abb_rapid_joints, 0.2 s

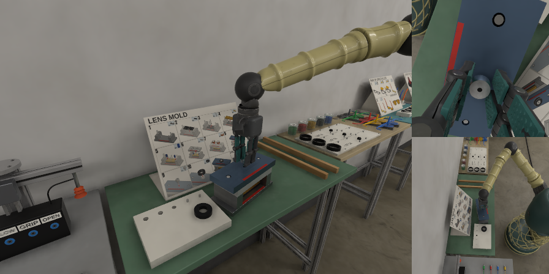R joints 135 27 54 107 -54 -71 -37, 677 -46 148, 0 0 -100, 99 13 1, 27. Torso joints 507. Camera 264 410 475, 75 -54 -38, -59 -81 -2
MoveAbsJ [134.8,27.3,54.3,106.7,-54.2,-70.8,-36.7], vmax, fine, tool0;
g_MoveTo 26.6;
Set_torso [507.3];

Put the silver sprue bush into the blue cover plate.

MoveAbsJ [134.7,27.2,54.1,107.0,-54.4,-70.3,-36.6], vmax, fine, tool0;
g_MoveTo 14.1;
